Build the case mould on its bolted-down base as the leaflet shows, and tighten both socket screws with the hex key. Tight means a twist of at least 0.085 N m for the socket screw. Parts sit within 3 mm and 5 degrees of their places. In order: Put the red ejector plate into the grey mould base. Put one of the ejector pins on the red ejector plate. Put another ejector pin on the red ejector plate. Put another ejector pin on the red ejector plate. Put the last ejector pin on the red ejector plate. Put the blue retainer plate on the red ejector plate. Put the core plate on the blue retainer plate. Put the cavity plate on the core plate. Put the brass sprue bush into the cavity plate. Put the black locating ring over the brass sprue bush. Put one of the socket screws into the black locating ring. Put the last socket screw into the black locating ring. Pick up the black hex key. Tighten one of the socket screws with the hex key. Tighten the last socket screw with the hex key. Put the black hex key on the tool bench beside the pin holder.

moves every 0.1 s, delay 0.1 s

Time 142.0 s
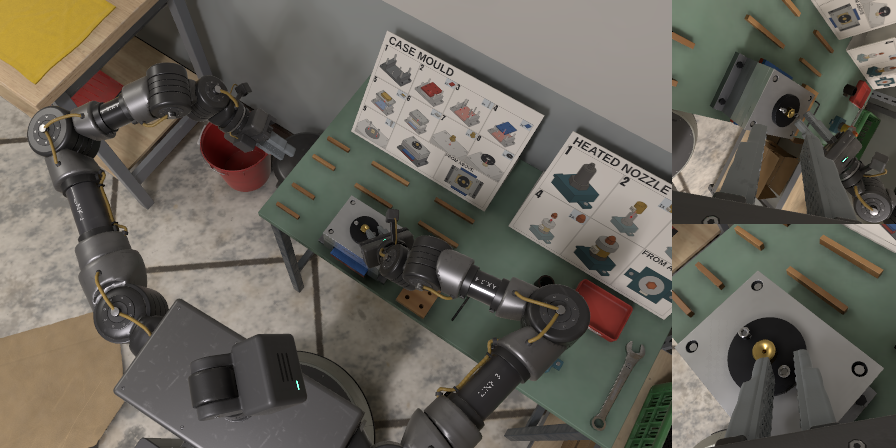C568 R517805367478575563595500533017e589738301 L470769399568571481568429481028e365733391

R535510475486517502500e507482489
R541515472484520502500e508487488
R542517470483521502500e509491487
R542517470483522503500e509493486
R542517470482522503500e509494485
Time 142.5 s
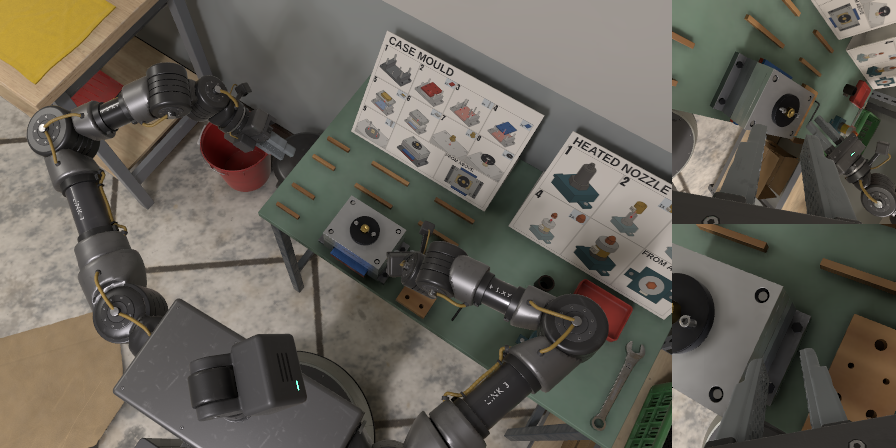C568 R537811352493589546600509498026e593731295 L470769399568571481568429481028e365733391

R542517470482522503500
R541516470482521502500
R540516469483521502500
R540516469483521502500
R538516470484521502500e507499487
